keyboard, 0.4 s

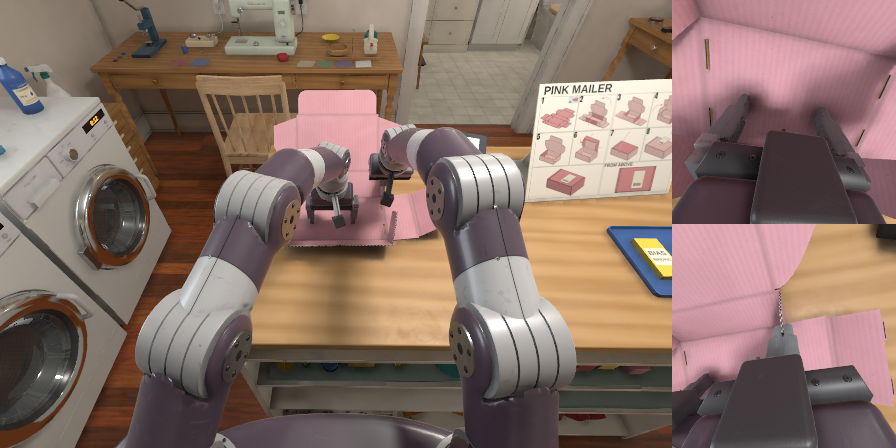R 123 541 658, 0 84 54, 100 0 1, 3. L -10 607 588, 0 97 24, 100 0 0, 94. Base. Head 0 47. Camera 1484, 0 73 68, 100 0 0

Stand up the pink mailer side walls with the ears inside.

R> d1 f20 s34 k1 e1 x3
